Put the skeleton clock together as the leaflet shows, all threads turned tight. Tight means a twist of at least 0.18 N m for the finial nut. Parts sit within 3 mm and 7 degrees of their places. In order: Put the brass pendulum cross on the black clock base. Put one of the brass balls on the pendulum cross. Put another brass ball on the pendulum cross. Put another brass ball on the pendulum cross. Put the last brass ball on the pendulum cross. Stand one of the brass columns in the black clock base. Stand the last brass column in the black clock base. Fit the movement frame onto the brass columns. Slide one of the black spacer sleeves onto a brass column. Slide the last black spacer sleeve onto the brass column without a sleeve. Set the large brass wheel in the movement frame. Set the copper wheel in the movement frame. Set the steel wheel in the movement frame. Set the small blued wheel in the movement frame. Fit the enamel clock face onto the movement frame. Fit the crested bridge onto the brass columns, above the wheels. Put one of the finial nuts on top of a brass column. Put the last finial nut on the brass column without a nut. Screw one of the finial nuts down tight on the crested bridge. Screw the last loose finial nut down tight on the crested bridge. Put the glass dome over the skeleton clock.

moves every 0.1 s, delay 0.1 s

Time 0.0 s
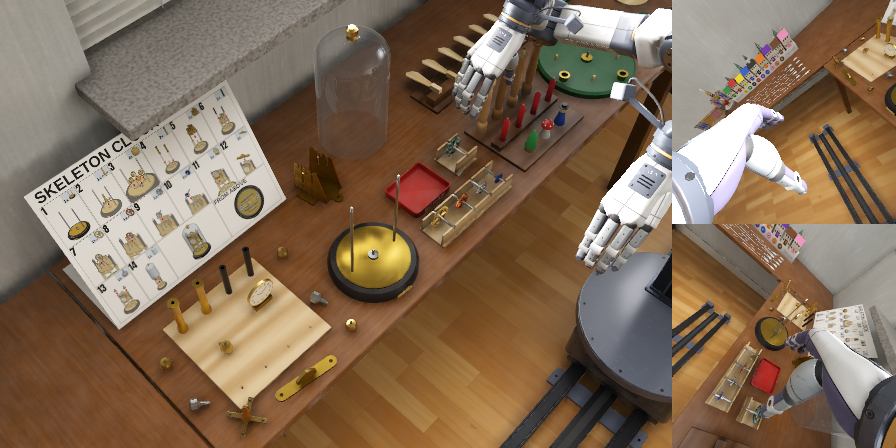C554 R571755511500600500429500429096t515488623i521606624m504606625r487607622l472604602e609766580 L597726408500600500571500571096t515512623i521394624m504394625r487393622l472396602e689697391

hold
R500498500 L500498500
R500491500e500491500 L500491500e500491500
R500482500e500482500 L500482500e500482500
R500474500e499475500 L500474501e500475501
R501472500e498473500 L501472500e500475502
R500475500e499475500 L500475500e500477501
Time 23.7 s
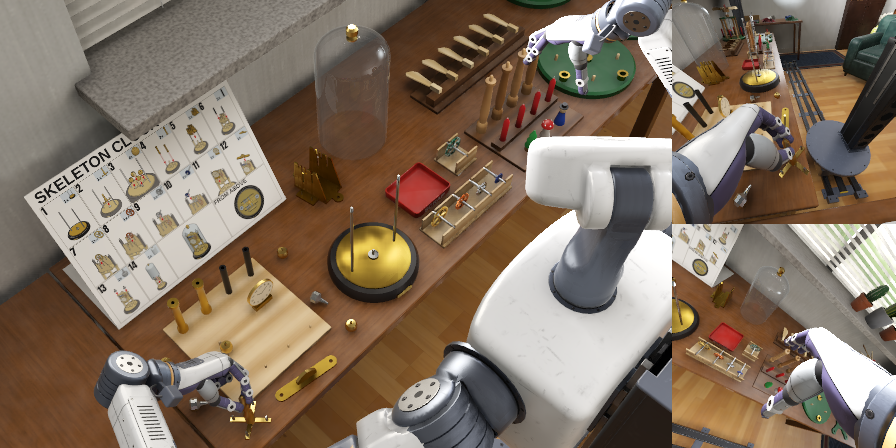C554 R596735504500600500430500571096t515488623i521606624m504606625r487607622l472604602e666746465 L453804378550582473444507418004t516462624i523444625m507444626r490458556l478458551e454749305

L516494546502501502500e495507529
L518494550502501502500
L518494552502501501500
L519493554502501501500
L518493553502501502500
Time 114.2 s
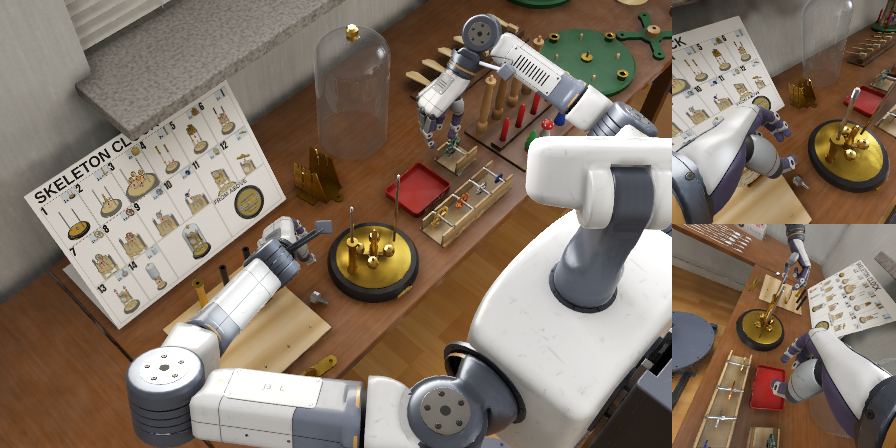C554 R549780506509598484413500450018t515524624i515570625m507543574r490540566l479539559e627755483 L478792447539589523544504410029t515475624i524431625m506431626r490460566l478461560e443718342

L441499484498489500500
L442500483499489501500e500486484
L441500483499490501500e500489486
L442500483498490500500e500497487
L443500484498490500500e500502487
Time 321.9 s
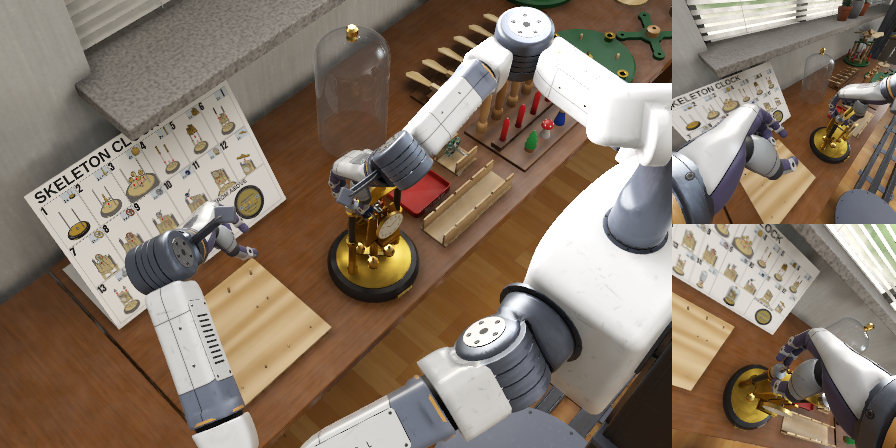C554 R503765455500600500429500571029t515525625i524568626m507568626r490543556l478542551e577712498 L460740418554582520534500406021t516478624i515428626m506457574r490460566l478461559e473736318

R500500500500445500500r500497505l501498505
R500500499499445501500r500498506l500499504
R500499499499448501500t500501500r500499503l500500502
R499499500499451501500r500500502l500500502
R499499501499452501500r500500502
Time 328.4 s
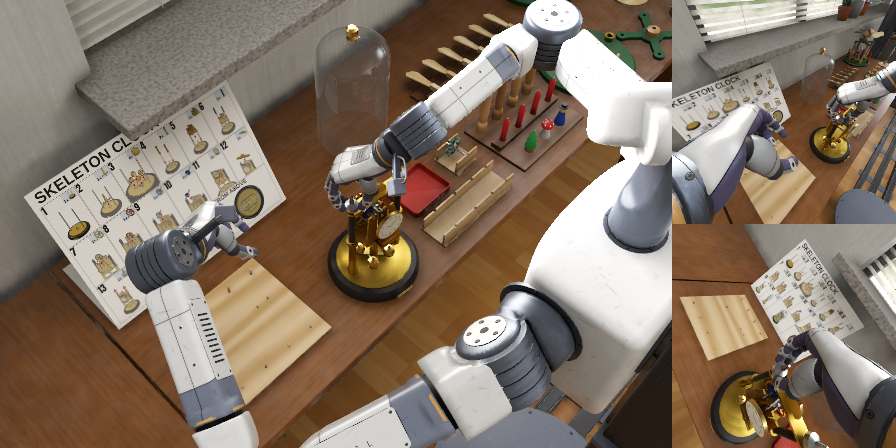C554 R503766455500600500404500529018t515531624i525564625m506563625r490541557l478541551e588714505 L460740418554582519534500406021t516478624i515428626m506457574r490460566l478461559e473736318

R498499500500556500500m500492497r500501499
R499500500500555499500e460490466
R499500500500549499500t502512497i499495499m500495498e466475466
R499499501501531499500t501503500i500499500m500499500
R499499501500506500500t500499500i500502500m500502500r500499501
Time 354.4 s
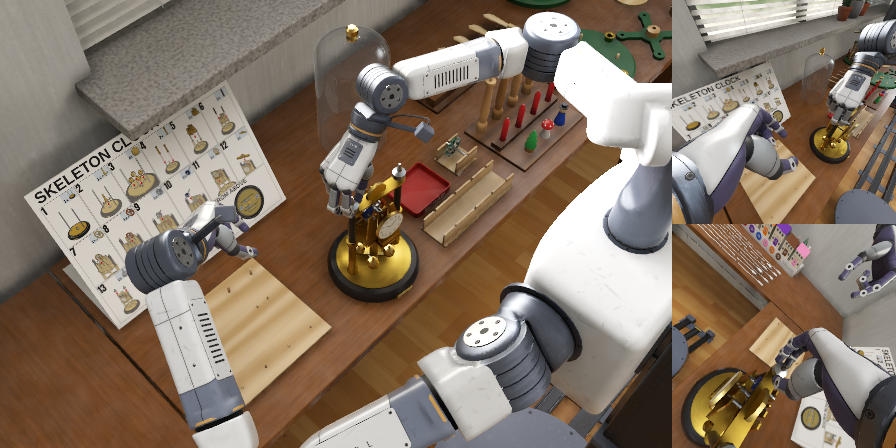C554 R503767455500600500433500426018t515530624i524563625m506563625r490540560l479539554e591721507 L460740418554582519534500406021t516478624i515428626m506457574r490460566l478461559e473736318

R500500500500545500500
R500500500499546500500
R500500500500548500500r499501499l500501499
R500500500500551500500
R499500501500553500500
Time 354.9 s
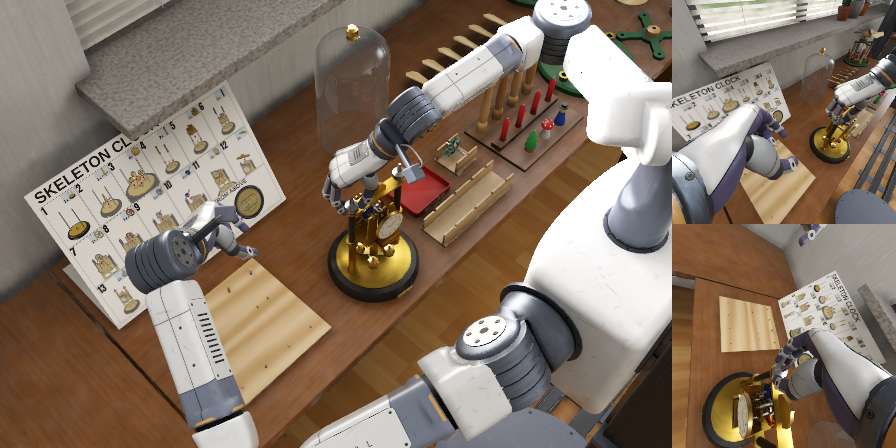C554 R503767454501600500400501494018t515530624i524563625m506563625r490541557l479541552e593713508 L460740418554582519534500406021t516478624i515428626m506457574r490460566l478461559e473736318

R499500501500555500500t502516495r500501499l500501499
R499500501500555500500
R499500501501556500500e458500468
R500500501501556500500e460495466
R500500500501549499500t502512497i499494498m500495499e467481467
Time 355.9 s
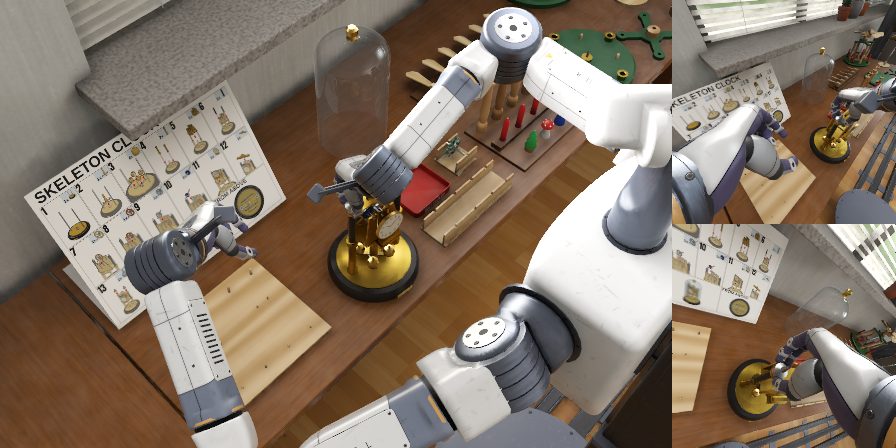C554 R503766455500600500463500593023t514527624i524564625m506565625r490542556l478542551e569706491 L460740418554582519534500406021t516478624i515428626m506457574r490460566l478461559e473736318

R500499500499444500500i500503500r500500501l500499501
R500499500499444500500r500500503l500498504e541501529
R501500500500445501500i499501500m500501500r500499504l500499503
R501500500500447501500r500498507l501499505
R500500500499450501500
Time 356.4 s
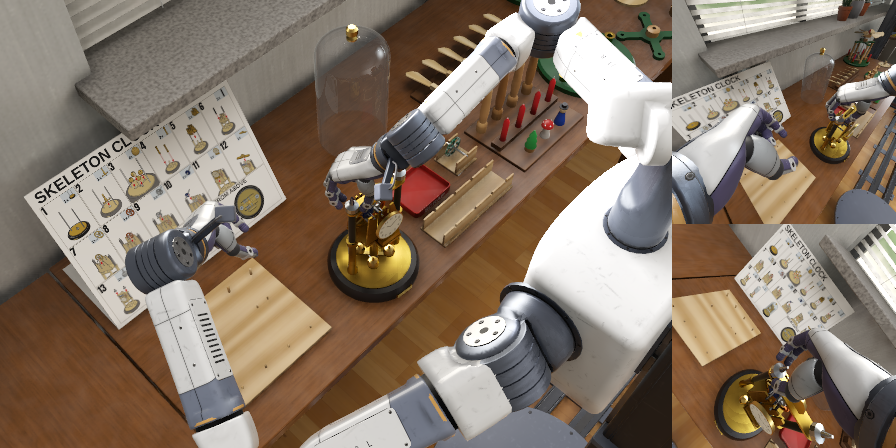C554 R503766455501600500404501528028t515525624i524569625m506568625r490542559l478540554e587705504 L460740418554582519534500406021t516478624i515428626m506457574r490460566l478461559e473736318

R499499500499453501500r500500503l500500503
R499499501499455501500r500500502l500500502
R499500500499456501500r500500502
R499500500500457500500e493534498
R500500500500455500500t500504500i500496500m500497500l501499501e485541493
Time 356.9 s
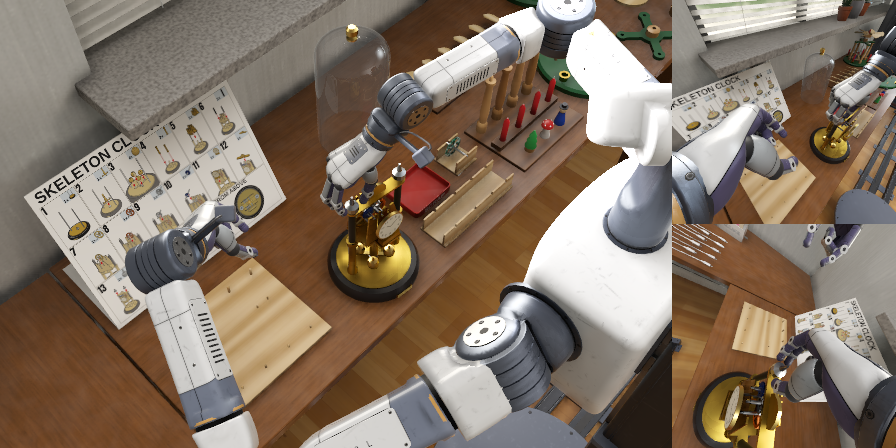C554 R503766455500600500413500452028t515525624i524569625m506569625r490540565l478540558e594711508 L460740418554582519534500406021t516478624i515428626m506457574r490460566l478461559e473736318

R500502500500452500500t500505500i500495500m500495500
R500503501500449501500t500505500i500495500
R500503500500462501500t500505500i500499500m500495500
R500501500500481500500t500502499i500498499m500499499
Rt501509497i499495498m500496498r500500498l500500499
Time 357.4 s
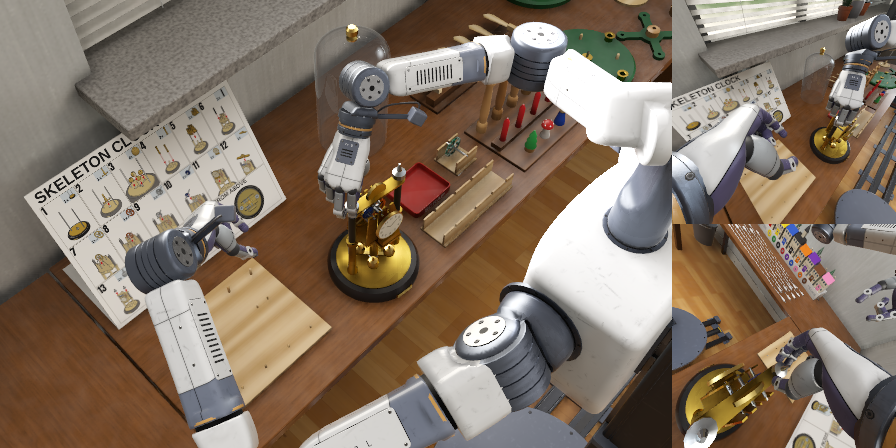C554 R503767455500600499470499405021t515529625i524565626m506565626r490540566l479539559e584725503 L460740418554582519534500406021t516478624i515428626m506457574r490460566l478461559e473736318

Rt501516495i499491498m500494497r500500497l500500497
Rt501518494i499490497m500492497l501500497
R500500500500507500500t502522492i498488496m500489495r500500497
R500500500500523500500t502523491i498487496r500500497l501501498e516492511
R501500500500538500500i498488496l500500498
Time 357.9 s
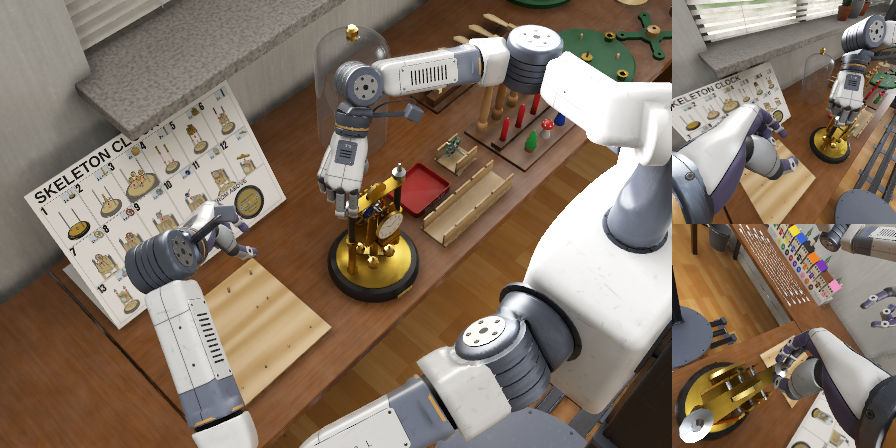C554 R503767455500600500471500404018t515531624i524564625m506564625r490540563l479539556e584725502 L460740418554582519534500406021t516478624i515428626m506457574r490460566l478461559e473736318

R501500500500546500500r500500497l500500498
R500500500500547500500m499489496l500500498
R500499500500545501500r500501497l500501498
R500499500500543501500
R499499500500538500500e500490500
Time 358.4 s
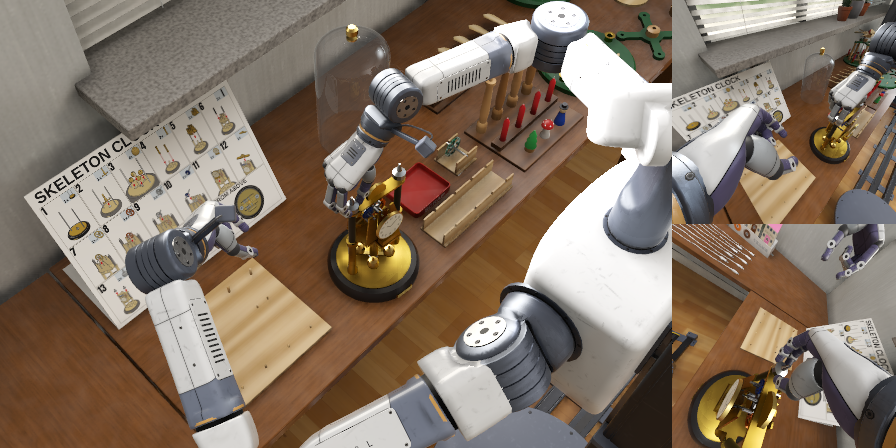C554 R503767455500600500416500445017t514532624i525564625m505564625r490540559l479540553e594717509 L460740418554582519534500406021t516478624i515428626m506457574r490460566l478461559e473736318

R499499500500534500500t505522492r500501499l500501499
R499499500500531500500
R499499500500530500500
R499499500500530500500i497488496r499501499l500501499e485494492
R499499501500530500500
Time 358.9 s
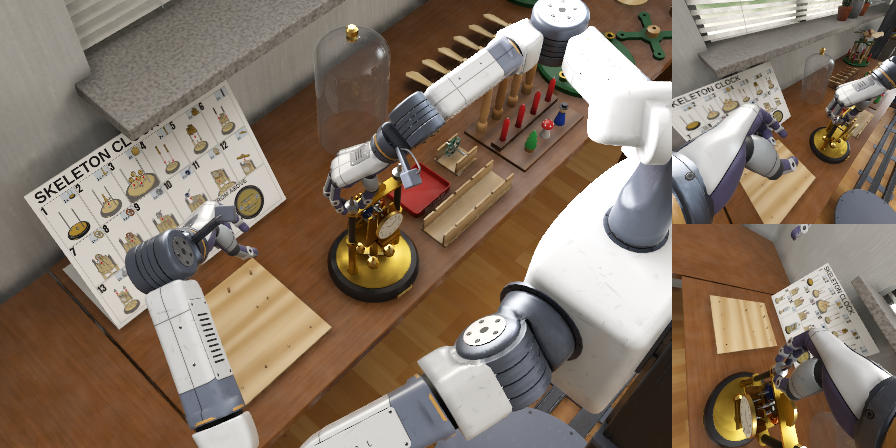C554 R503767455500600500400500500017t514532624i525564625m505563625r490542557l478541552e592714508 L460740418554582519534500406021t516478624i515428626m506457574r490460566l478461559e473735318

R499499501500530500500
R499500501500530500500
R499500501500530500500e478497486
R499499501500528500500t507523491r500501499
R499499501500522499500
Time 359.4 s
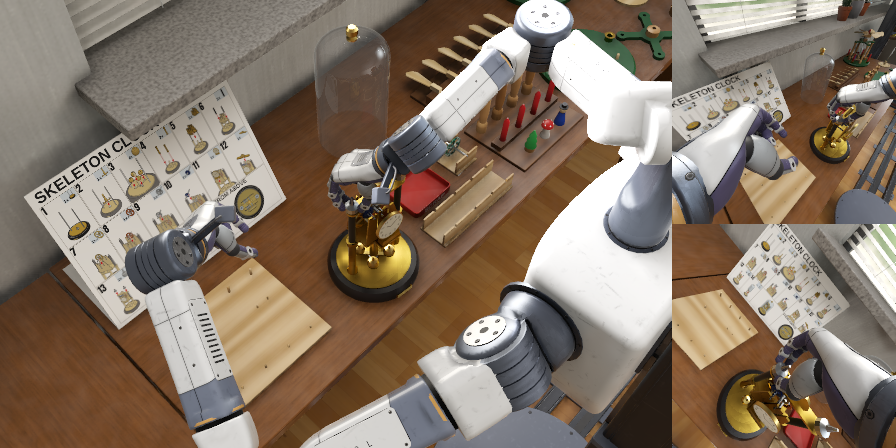C554 R503767454499600500412500547017t512531624i524563625m505563625r490542556l478542551e584713503 L460740418554582519534500406021t516478624i515428626m506457574r490460566l478461559e473735318

R500500500500493500500
hold
R501500501
hold
hold
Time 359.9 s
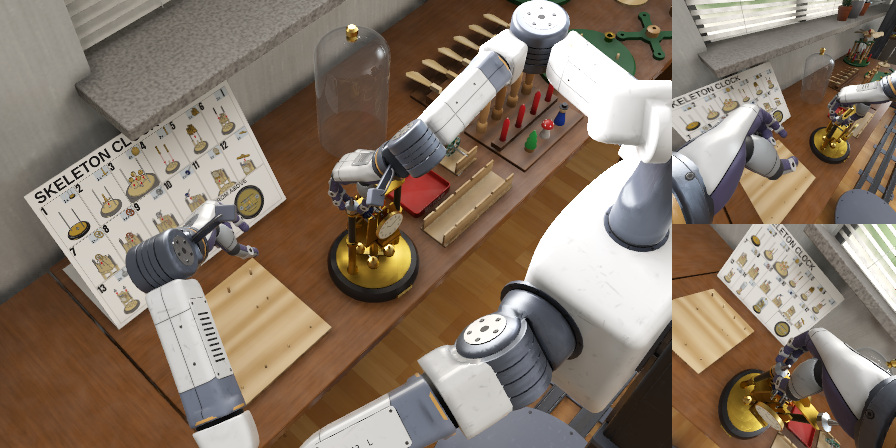C554 R503767454499600500413499550017t514531624i524564625m505563625r490543556l478542551e583713503 L460740418554582519534500406021t516478624i515428626m506457574r490460566l478461559e473735318

R499500501t504515496i499493498m500494498
R499499502500496500500t501503500i500499500m500499500
R499498502500482500500t500498500i500502500m500502500
R499497501500466500500t500497500i500504500m500504500e524497514
R499498501500456500500t500498499i500504500m500504500
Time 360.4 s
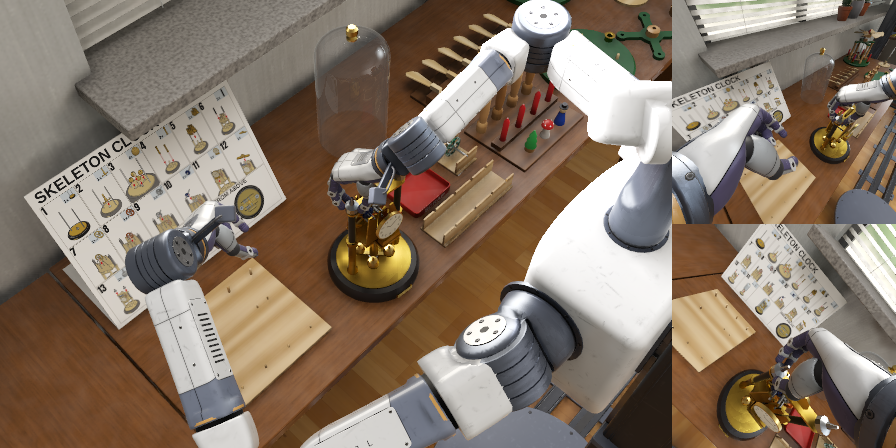C554 R503767455499600500409499542021t514528624i524564625m505563625r490543556l478542551e585713504 L460740418554582519534500406021t516478624i515428626m506457574r490460566l478461559e473735318

R500499501500453500500i500502500
R500501501499453500500
R500502500499455500500t500499500r500499502l500499501
R499502500499470501500i500501500m501501500r500498504l500498504
Rr500497504l501497504
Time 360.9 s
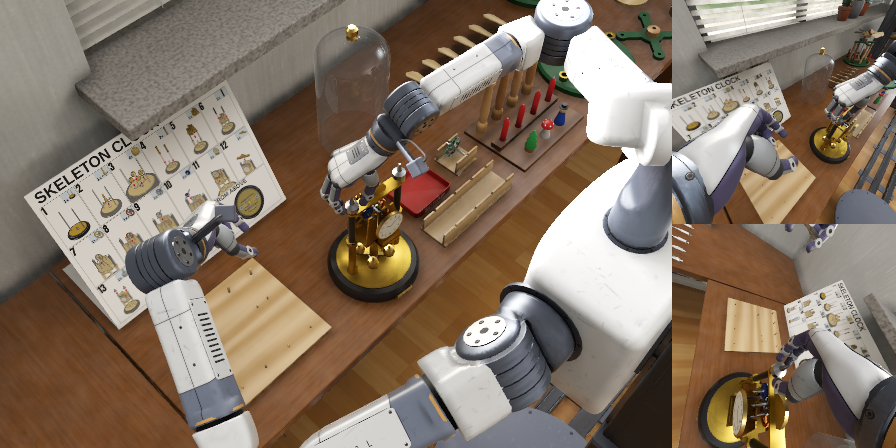C554 R503766455500600500405500469026t514526623i524567625m505567625r490543556l478542551e595715509 L460740418554582519534500406021t516478624i515428626m506457574r490460566l478461559e473736318

Rt501499501m501501500r500499505l501499505
R501499500500500500500
Rr500500502l500500503
R501500500t500505500i500496500m500496500r500500504l500500503
R501501500
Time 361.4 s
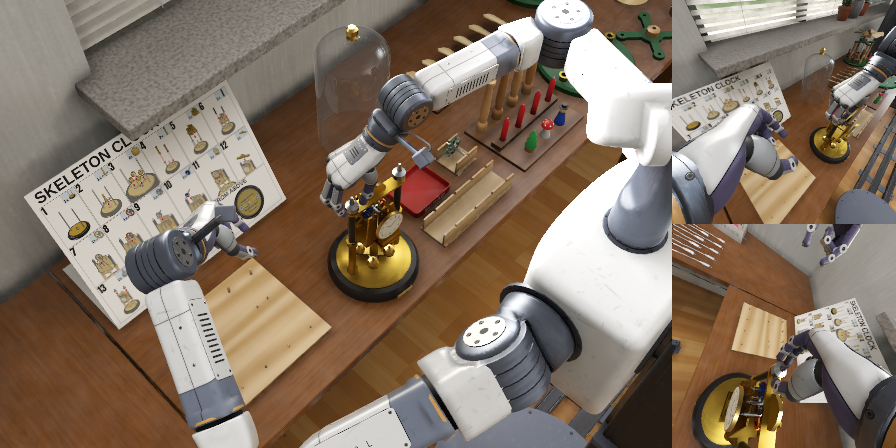C554 R503767455499600499409499458029t515525624i524568625m506568625r490541562l478540557e595716509 L460740418554582519534500406021t516478624i515428626m506457574r490460566l478461559e473736318

R502501499t500505500i500496500m500495500
Rt500499500i499500500m500495500
Rt501505498i499498499m500498499
Rt502518494i498491497m500492496r500500498l501500498
Rt503531488i498485495m499486493r500500497
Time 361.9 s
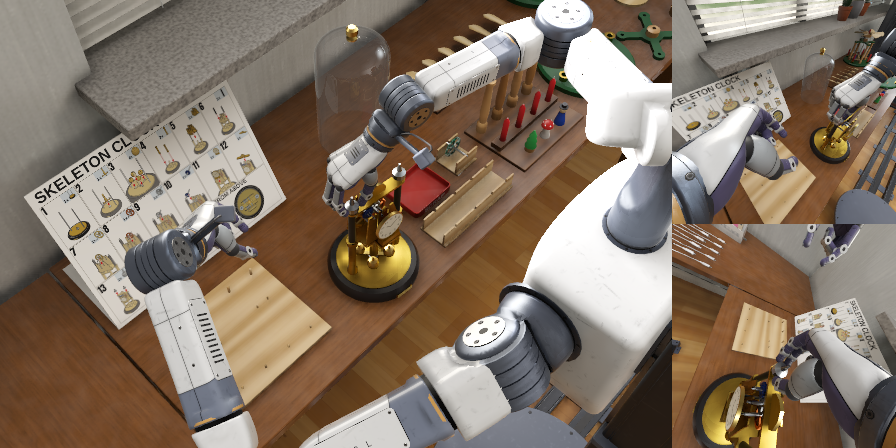C554 R503767455499600499409499458020t515530624i524565625m506564625r490540566l478539559e595716509 L460740418554582519534500406021t516478624i515428626m506457574r490460566l478461559e473736318

Rt503526490i498487496m499487494l501500497
R501500500500507500500t503523491m500488495r500500497
R500500500500515500500r500500497l501500498
R500500500500521500500t503524491m500487495l501500498e498489499
R500499500500522500500t505527489i498486496m499485494r500500497l500500498
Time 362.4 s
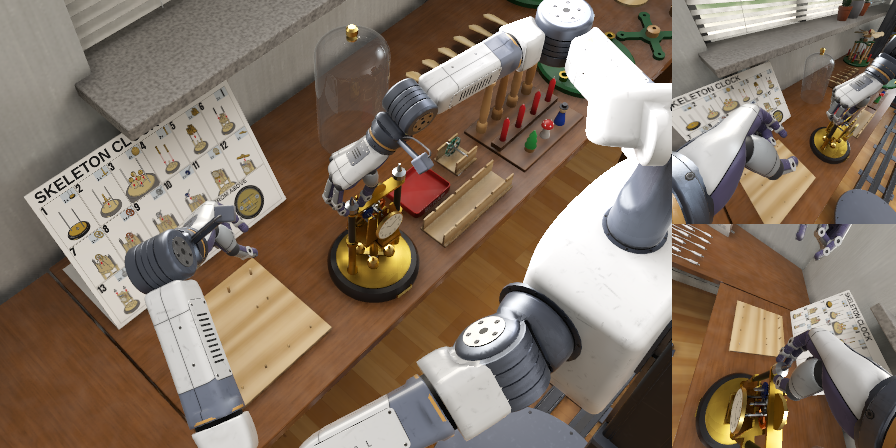C554 R503767455499600499405499469018t513532623i524564625m507565625r490540561l479540556e595715509 L460740418554582519534500406021t516478624i515428626m506457574r490460566l478461559e473736318

R500499501500522500500t507531487i498485495m499483493l500500498
R500500501500522500500t509532486i497484494m499483492r500501497l500500498
R500500501500522500500i497484494l500501498
R500499501500522500500t511531486r500501498
R500499501500518499500t512531486r500501499l500501499
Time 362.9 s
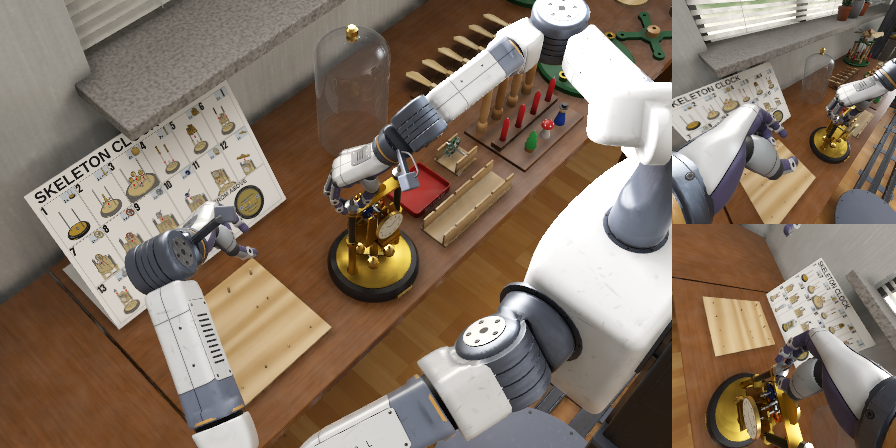C554 R503767454499600499400499505016t510533623i524563625m505564625r490541557l479540552e593713508 L460740418554582519534500406021t516478624i515428626m506457574r490460566l478461559e473735318

R500499501500512499500
R500499501500509500500
R500499502500508500500t512532485m500483492r499501499l500501499
R500499502500508500500
R500499502500507500500
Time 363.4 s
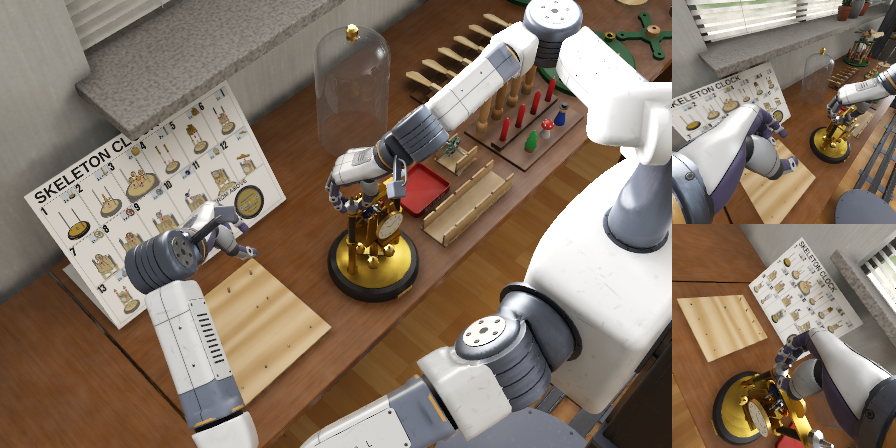C554 R503767454499600499403499524016t511533623i525563625m505564625r490542556l478542551e589713506 L460740418554582519534500406021t516478624i515428626m506457574r490460566l478461559e473735318

R500499501500505500500t513532485i496484494r500501500
hold
hold
hold
Rt514532485i496483493
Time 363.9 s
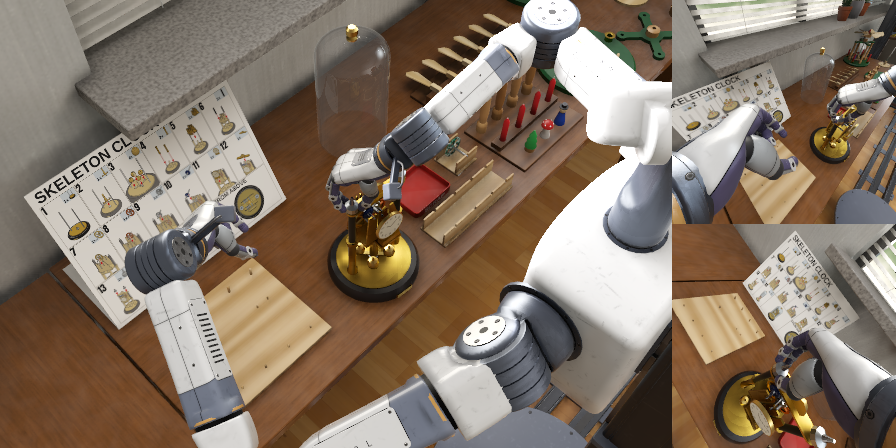C554 R503767454499600499404499529016t511533623i525563625m506564625r490543556l478542551e588713506 L460740418554582519534500406021t516478624i515428626m506457574r490460566l478461559e473735318

hold
hold
Rt508519494i497490497m500490497
Rt500502500i500499500m500499500
Rt500498500i500502500m500502500
R500500501t500497500i500504500m500504500
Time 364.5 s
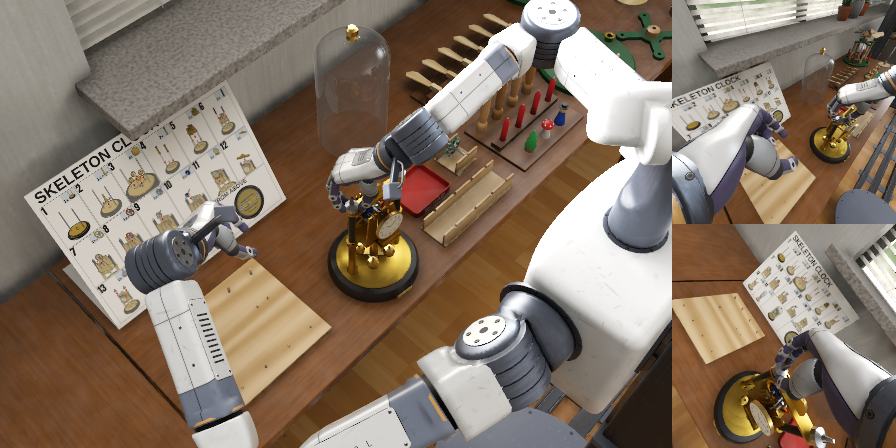C554 R503767454499600499404499529018t511531624i525564625m506565625r490543556l478542551e588713506 L460740418554582519534500406021t516478624i515428626m506457574r490460566l478461559e473735318

Rt500497499i500504499m500504499
Rm500502500
Rt501496500i499500500r500499501l500499501
Rt502497501i499500501r500500503l500500503
Rt503498501i499500501r500499504l500499504
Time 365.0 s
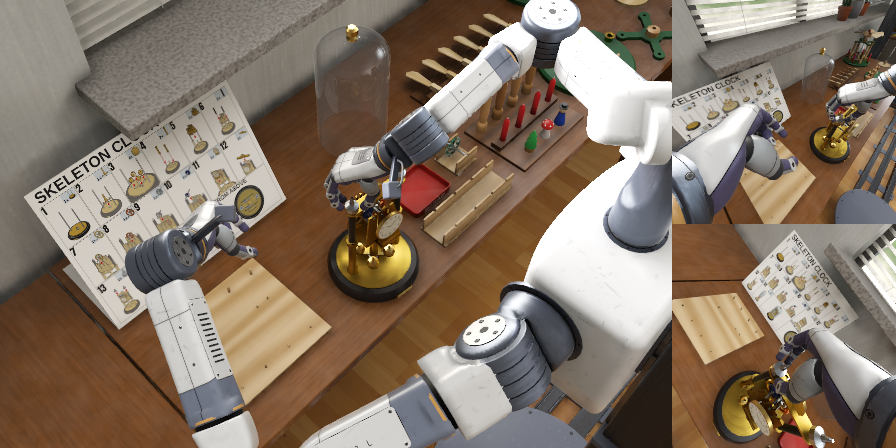C554 R503767455499600499404499529027t511527623i525568624m506569625r490543556l478542551e588713506 L460740418554582519534500406021t516478624i515428626m506457574r490460566l478461559e473735318

Rr500497505l501497504
Rm501500500r500497504l501498505
Rt501500500r500498504
Rr500500502
Rt501498500i500502500m500502500r500500502l500500502
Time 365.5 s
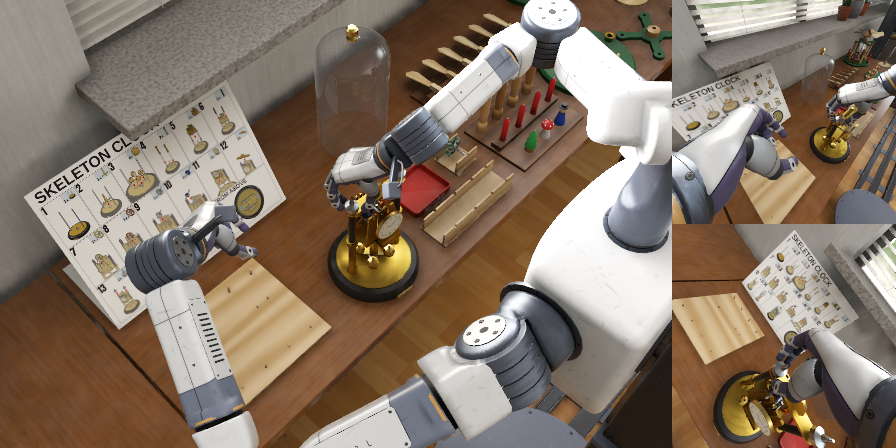C554 R503767455499600499404499529029t514525624i524568625m506569625r490539563l478539558e588713506 L460740418554582519534500406021t516478624i515428626m506457574r490460566l478461559e473735318

hold
Rr500501502
R500498500
R500495500l501500500
R500491500
R500488500
R501483501501499500500e503486501
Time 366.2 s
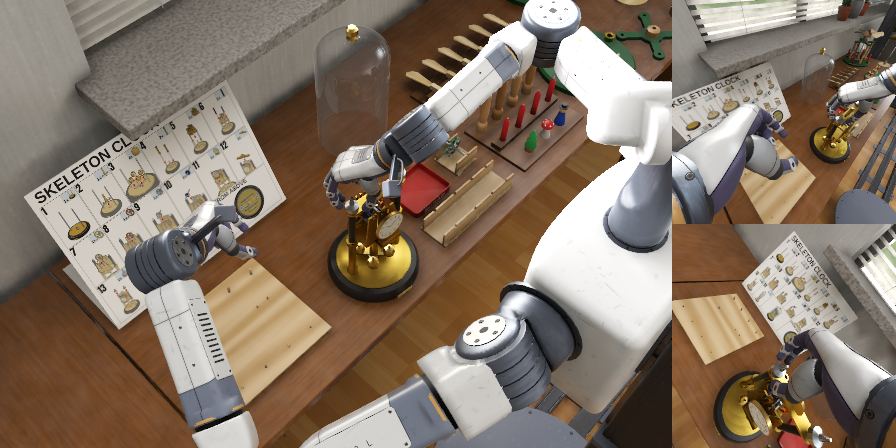C554 R503765454499600499404499529032t515523624i524570625m506570625r490540566l479539560e588712506 L460740418554582519534500406021t516478624i515428626m506457574r490460566l478461559e473735318

R502478502500497500500
R506478505500492500500
R509483507500487500500
R513489511500483500500
R514493512500480500500
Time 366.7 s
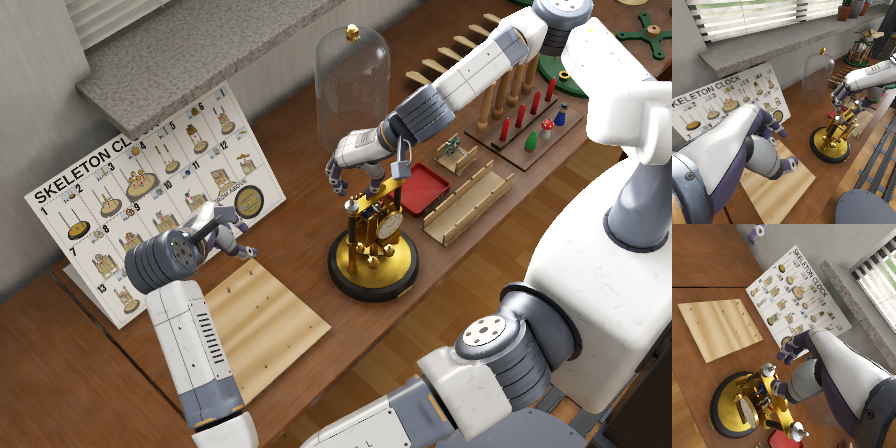C554 R505756456499600499402499520032t515523624i524570625m506570625r490540566l479539560e593707507 L460740418554582519534500406021t516478624i515428626m506457574r490460566l478461559e473735318

R514496513500479500500
R514497513500479500500
R514497513500479500500
R514497513500479500500
R514497512500479500500
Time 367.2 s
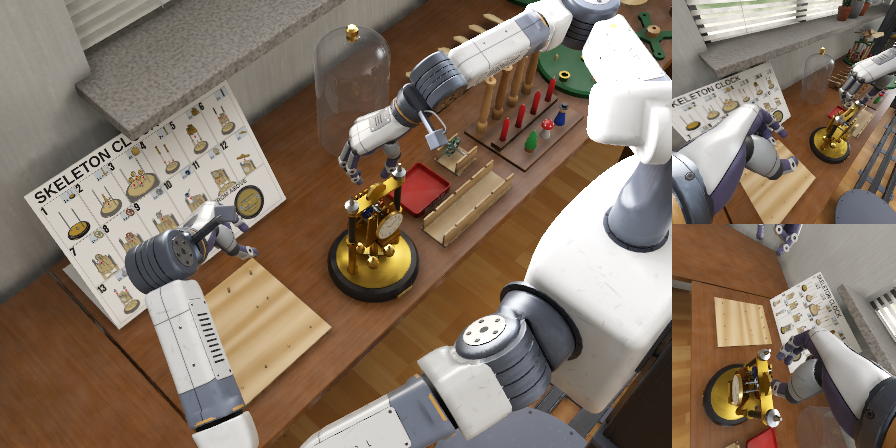C554 R512753462499600499401499486032t515523624i524570625m506570625r490540566l479539560e606709512 L460740418554582519534500406021t516478624i515428626m506457574r490460566l478461559e473735318

R515496512500479500500
R515496512500478500500
R514497513500479500500e514505503
R514497513500479500500
R514498512500480500500
